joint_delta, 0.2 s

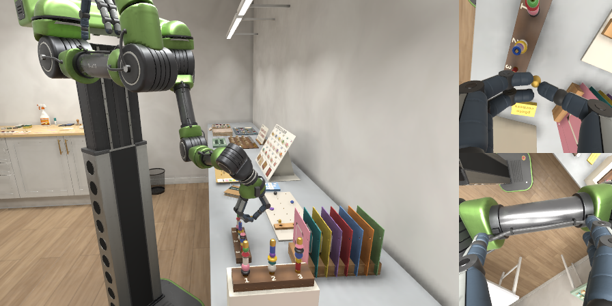R joints -2 78 129 -2 113 1, 267 -212 1560, 0 0 -100, 100 0 0, 126, tips 0 -75 146, 12 74 147, -12 74 147. L joints -25 17 87 -40 -97 -105, 561 76 980, 0 1 -100, 53 85 1, 4, tips 0 11 130, 12 -11 132, -12 -8 130. Torso joints 762. Base. Camera 983 -590 1437, -59 76 -27, 79 61 -1

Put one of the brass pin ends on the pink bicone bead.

L454518475513540472498t500499499i500502499m500500500 B500500500
